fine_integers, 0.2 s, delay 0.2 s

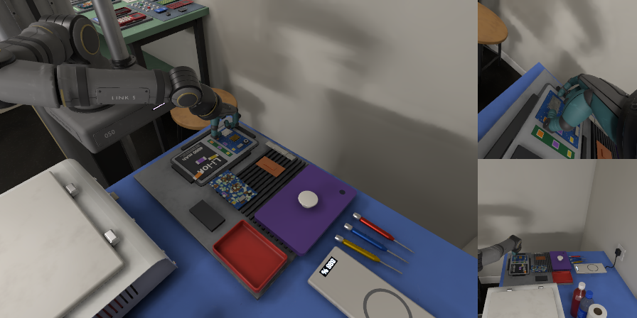R 388 167 15, 0 0 -100, 11 99 0, 19, tips 14 17 90, 15 61 92, 6 37 58. Base. Camera 807 -229 501, -48 51 -71, 75 67 -3
38807,16741,1532,1666,31365,-38,1899,1364,1738,9004,1476,6104,9155,568,3689,5787,0,0,0

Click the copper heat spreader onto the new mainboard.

41834,16426,3456,1595,31363,-44,1264,1469,2201,9056,1460,5688,9172,568,3621,6199,0,-4,-5
